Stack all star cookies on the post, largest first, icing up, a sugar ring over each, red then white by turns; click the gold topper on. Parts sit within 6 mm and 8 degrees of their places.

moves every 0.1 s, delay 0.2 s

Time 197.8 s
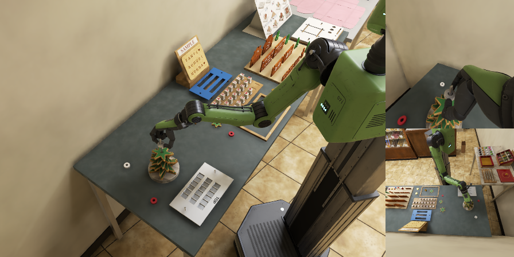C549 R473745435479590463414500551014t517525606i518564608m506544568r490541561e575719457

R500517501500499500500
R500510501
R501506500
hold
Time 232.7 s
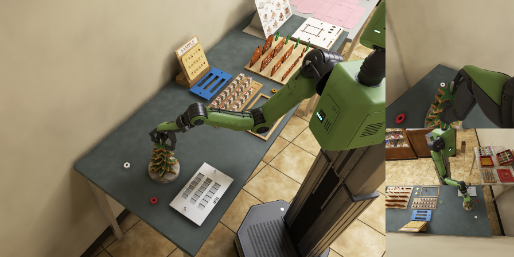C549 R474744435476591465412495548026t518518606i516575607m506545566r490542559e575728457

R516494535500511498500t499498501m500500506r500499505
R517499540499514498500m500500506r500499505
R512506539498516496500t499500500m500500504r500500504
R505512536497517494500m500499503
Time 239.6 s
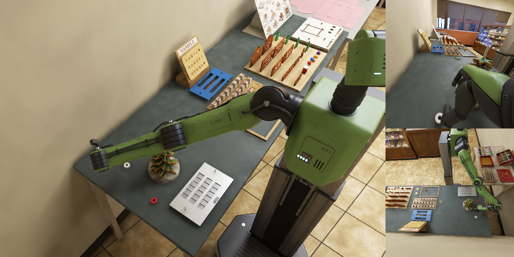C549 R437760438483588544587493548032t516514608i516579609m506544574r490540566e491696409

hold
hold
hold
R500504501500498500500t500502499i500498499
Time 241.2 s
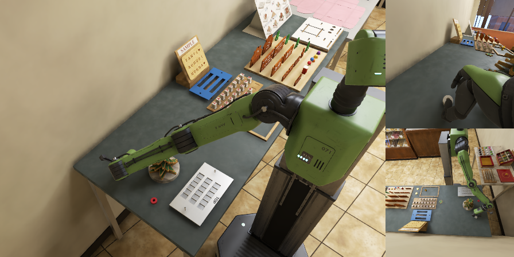C549 R431782440464590524553498585018t517524606i517570606m506544571r490540563e500708416

R500510500499493500500
R501507500499495500500
R501504500500497500500
R500502500
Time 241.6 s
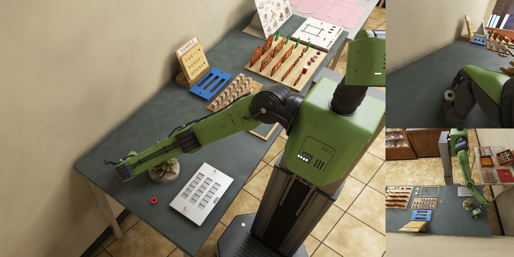C549 R431788440461591518541500591024t516520606i517575608m506544574r490540566e504711419

hold
hold
R500500500500500500500
Rt500503500i500496500
R500501500500498500500t501511500i501488500
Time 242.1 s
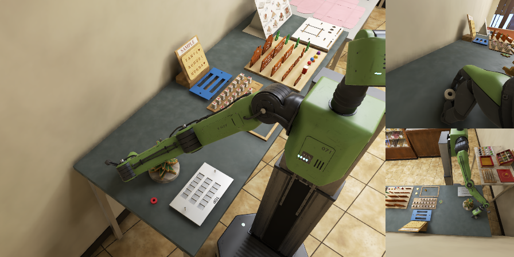C549 R431788440461591517540500592024t516520606i517575608m506544574r490540566e504711419

R500503500500495500500i501488500
Rt501509500i501488500
R501502500t500500501i500499499
Rt499497499i500499498m500500498r500500498
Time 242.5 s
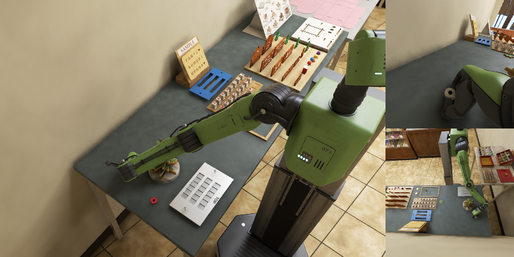C549 R431789440460590515536500593013t517527607i517566608m506544574r490540566e505712420

Rm500500497r500500497
Rt499498499i501496499m500500497
R501498499500502500500t499500500m500500497r500500497
R501495499501504500500
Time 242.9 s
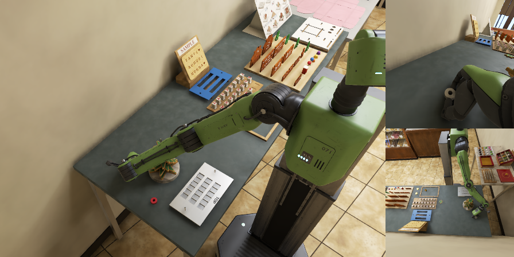C549 R431789440460590515536500593014t517525605i518565607m506544572r490540564e505712420

R500490500501507500500t500502500m500500497r500501498
R499485499501510500500
R500481499501514500500
R500478499501516500500
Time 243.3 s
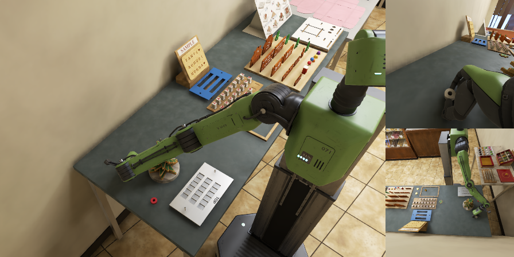C549 R431786440461590519543499590014t517525606i518564608m506544569r490541561e504711419

R499476499501517500500
R499475499500516500500
R500476500500514500500
R500478500500512500500
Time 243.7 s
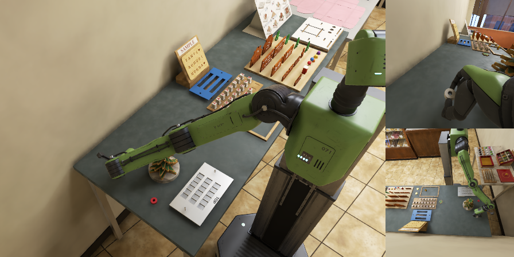C549 R431777440467590528562499578013t517526606i518564608m506544568r490541561e498706414

R500483500500509500500
R500488500500506500500
R501494499
hold
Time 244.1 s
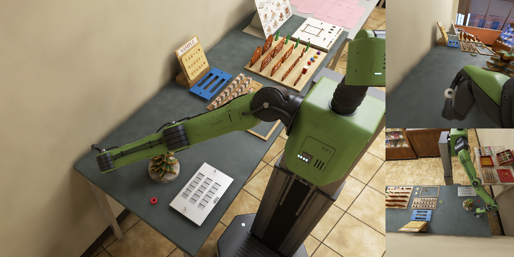C549 R431769440472590533574499567013t517526606i518564608m506544568r490541561e493699411

hold
R500499500
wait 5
B499500497
B496500488
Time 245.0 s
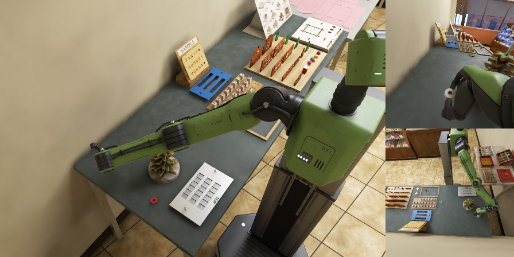C549 R431767440472590534575498566013t517526606i518564608m506544568r490541561e492699411

B492500475
R501499503 B489500462
B485501451
R501500503 B482501441
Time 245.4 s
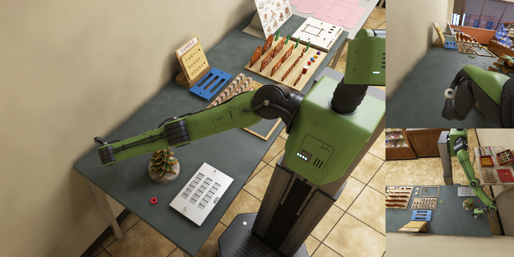C549 R436767454475590536579498561013t517526606i518564608m506544568r490541561e496699421

B479501434
B478501429
R501499500 B476502425
B476502423
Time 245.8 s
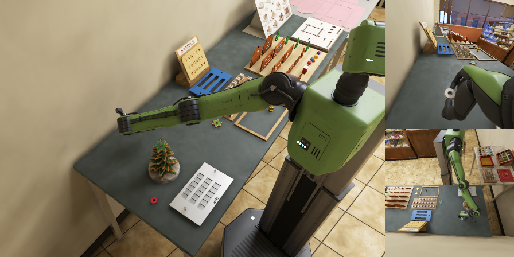C549 R453768487481590539588498547013t517526606i518564608m506544568r490541561e505698440

B477502426
B478502430
B479501436
R500499498 B482501444
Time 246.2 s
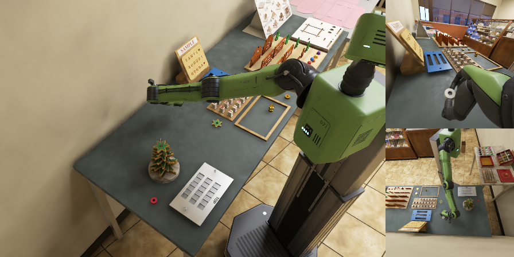C549 R486768528490590542597498526013t517526606i518564608m506544568r490541561e525698470

B486501452
B489501462
R499500498 B492501476
B496500490
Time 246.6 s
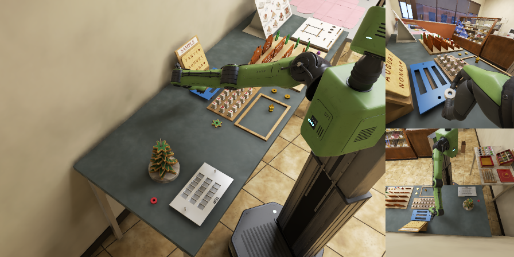C549 R515767551497590543600498510013t517526606i518564608m506544568r490541561e545698489

R498499497
hold
hold
hold
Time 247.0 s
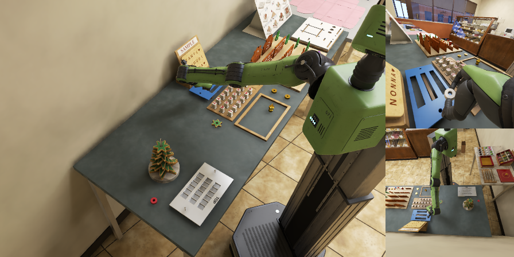C549 R520767554498590543600498507013t517526606i518564608m506544568r490541561e551698493

hold
R496499498499498500500
R489498495499495501500
R482497492498491501500
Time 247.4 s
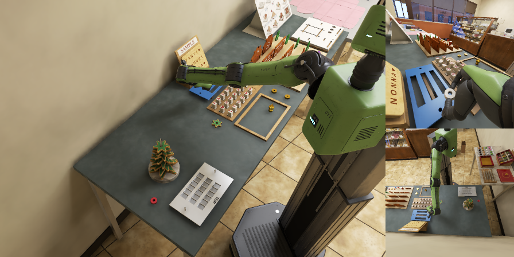C549 R520767554498590543600498507013t517526606i518564608m506544568r490541561e551699493

R478495490497488501500
R473493486496485502500
R468492482495483503500
R468491480495482502500
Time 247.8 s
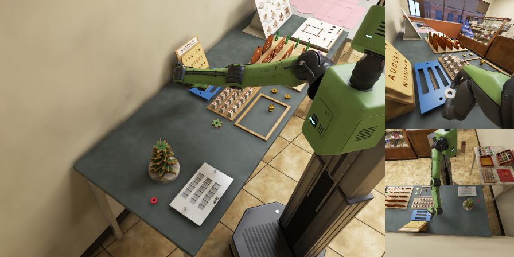C549 R511766550491592539598501522013t517526606i518564608m506544568r490541561e552700492

R470490478496482502500
R471489476497481502500
R473488475497481502500
R475488474497482502500
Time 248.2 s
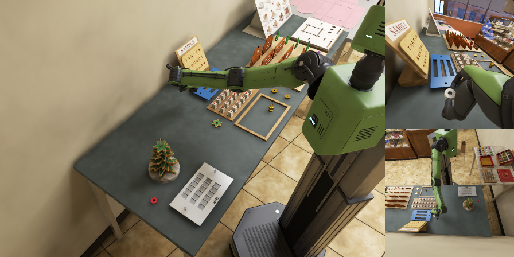C549 R498762540479593529588506547013t517526606i518564608m506544568r490541561e553703491

R476488473497482501500
R478487471497481501500
R480486470498481501500
R482485470498481501500
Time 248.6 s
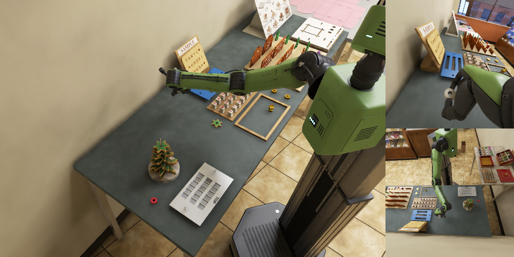C549 R487756528470594517572510569013t517526606i518564608m506544568r490541561e555706489

R484484469499481502500
R486484468499481502500
R488484467499481501500
R490484466499482501500
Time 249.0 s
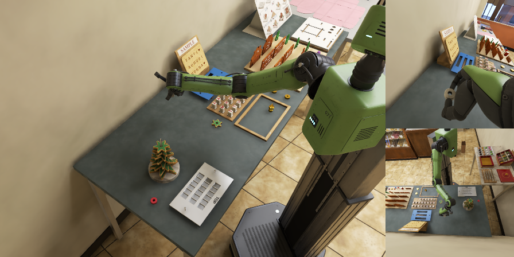C549 R480750515465594506549513586013t517526606i518564608m506544568r490541561e557709488

R492484466500482501500
R494483466500481501500
R496482466501481502500
R498483465501481502500
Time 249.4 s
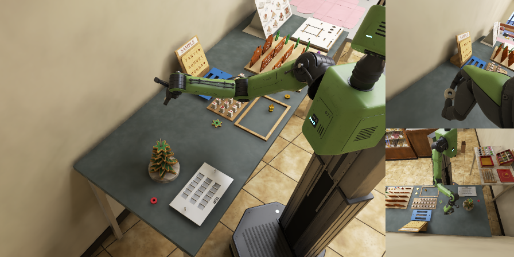C549 R476742500464593496523513596013t517526606i518564608m506544568r490541561e559712486

R500484465501481502500
R502484466502481502500
R503484466502481502500
R504484466502482502500
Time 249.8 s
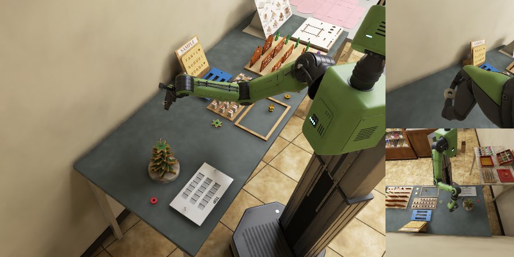C549 R476735485463592487495511599013t517526606i518564608m506544568r490541561e561715484

R505485466502482502500
R505487466502481502500
R504488465502481502500
R503491465502481502500
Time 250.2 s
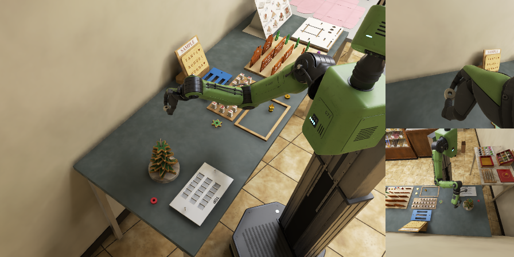C549 R478728471465592481467507594013t517526606i518564608m506544568r490541561e564718481

R501494465502481502500
R498499463501481502500
R494503462500482502500
R490507462500483502500
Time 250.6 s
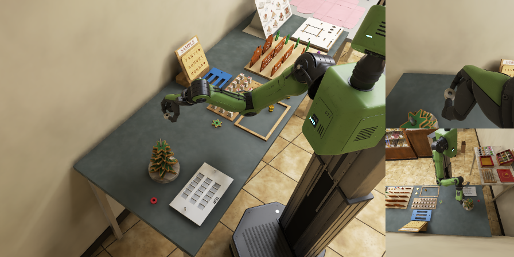C549 R479725456469592475442503581013t517526606i518564608m506544568r490541561e565722475

R489509464500485502500
R490508470500488501500
R492506476500491501500
R495504484500494501500
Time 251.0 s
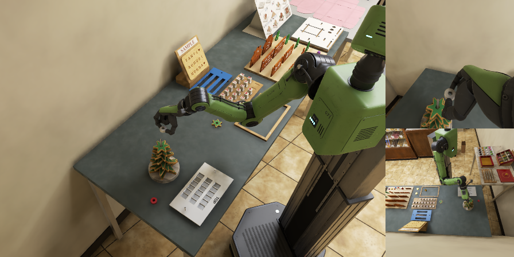C549 R476728440474591468424501565013t517526606i518564608m506544568r490541561e565726464

R497503490500496501500
R499501495
R500500498
hold
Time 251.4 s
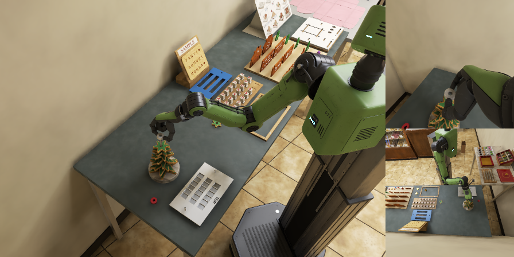C549 R474729434476591466418500558013t517526606i518564608m506544568r490541561e565727458

hold
hold
hold
R500501499500500500500
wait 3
R500501503500501500500
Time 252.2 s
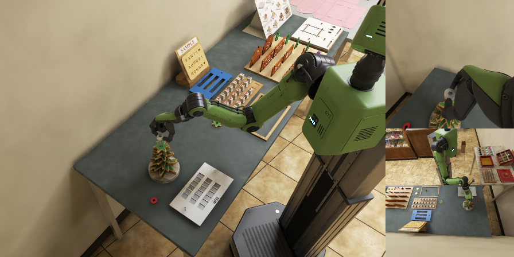C549 R474730433476590465418500558013t517526606i518564608m506544568r490541561e565727457

R500503506500502500500
R500505505
R500506502
R500506500
R500507499
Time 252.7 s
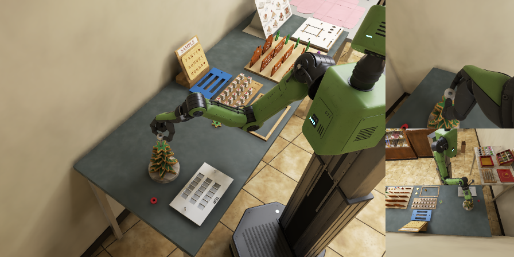C549 R474731435475591466419500559013t517526606i518564608m506544568r490541561e566727459

R500510500500499500500
R500512500
R500516500500499500500
R500519500
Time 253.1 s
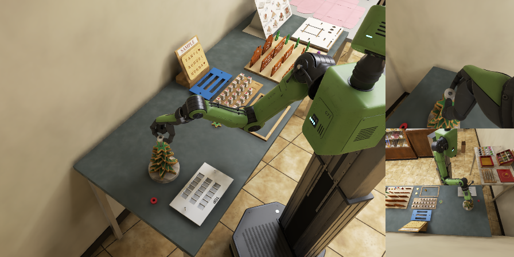C549 R473734435475590465419500559013t517526606i518564608m506544568r490541561e567728459

R500518500500499500500
R501513500
R500508500500499500500
R500505500
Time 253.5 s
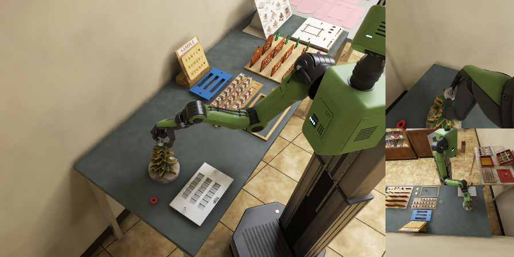C549 R473742435476590465418500558013t517526606i518564608m506544568r490541561e570729459

hold
hold
hold
R500499500t501500500i500499500
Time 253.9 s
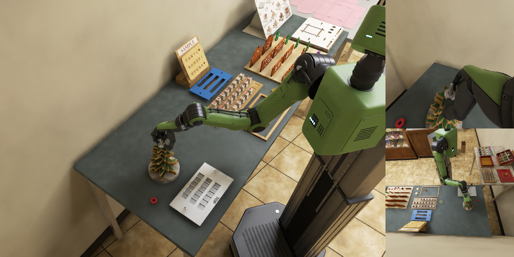C549 R474744435476591465418500557013t517526606i518564608m506544568r490541561e571730459

R500498500t500499500i500499500
R500493500t500498500i500501500
R501489502500501500500t499497500i500503500
R507486510500504500500t499496500i500504499
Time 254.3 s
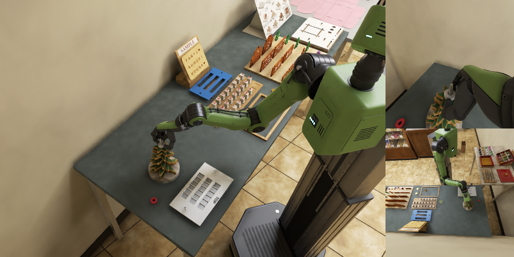C549 R474744435476591465418500557014t517525606i518564608m506544568r490541561e571729459

R512488520501507501500t499493500i499510499m500500502r500500501
R514501530502507502500i498511500m500500504r500499503
R513516537504505503500m500500504r500499504
R512527541506502504500m500500504r500499504
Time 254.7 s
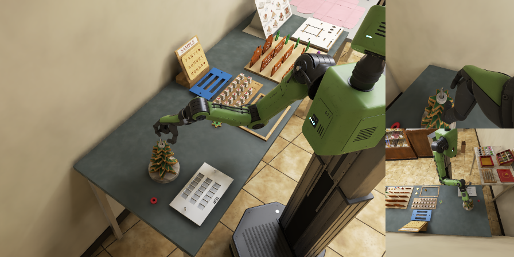C549 R477739441473591467422499563024t516519606i517572607m506544569r490541561e572729463

R511533542506500504500i500501500
R512535542506498504500
R514534542506496504500
R518533542506493504500
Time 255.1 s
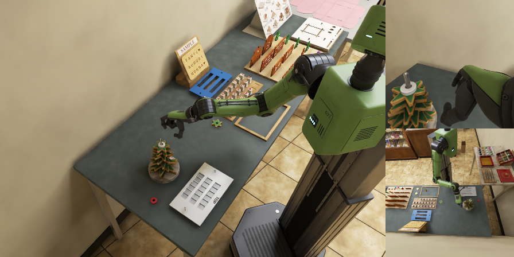C549 R482753461466591476424488563029t516517607i516578608m506543574r490540566e586726483

R522531541506491504500
R526530540505489503500
R529527539504488502500
R533525537503487500500
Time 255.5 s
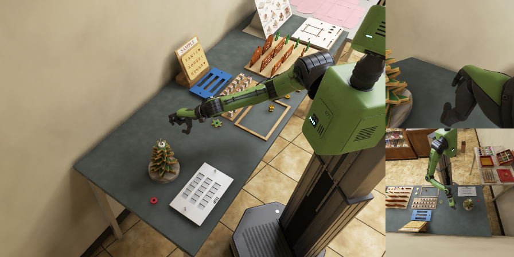C549 R490765477464591480418480554029t516517607i516578608m506544574r490540566e596720496

R536522535502485499500
R540517532500483498500
R543513529498482496500
R544509526497482494500
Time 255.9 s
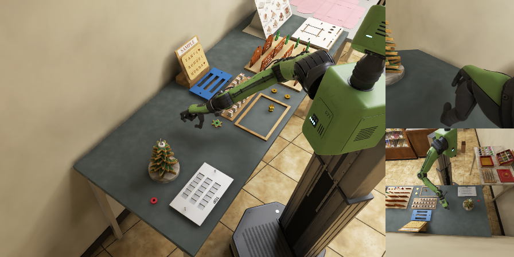C549 R504776493469592476409478535029t516517607i516578608m506544574r490540566e605706511

R544505523496483493500
R542501519496484492500
R538498515495485492500
R532496512495488492500
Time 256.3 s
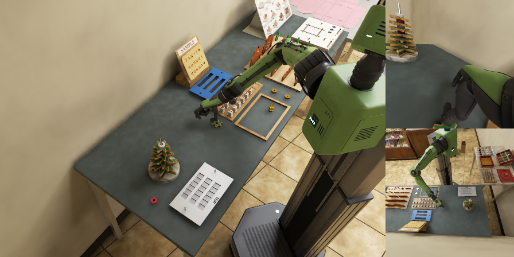C549 R524779504484593466401487511029t516517607i516578608m506544574r490540566e607689522

R526495509496491493500
R519496506497493495500
R512497503498495497500
R506498501499498498500
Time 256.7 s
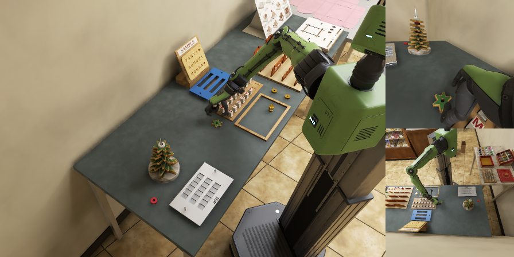C549 R537778509500591459400498494029t516517607i516578608m506544574r490540566e604678526

hold
hold
R500500500
hold
hold
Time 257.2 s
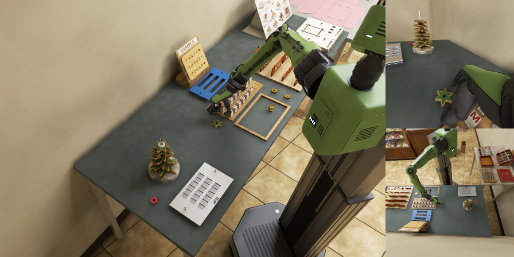C549 R540777509504590457400500491029t516517607i516578608m506544574r490540566e603676527

R498501497500502500500
R496503494500504500500
R495505491500507500500
R495507490500509500500
R496510492500512500500
R497513493500514500500
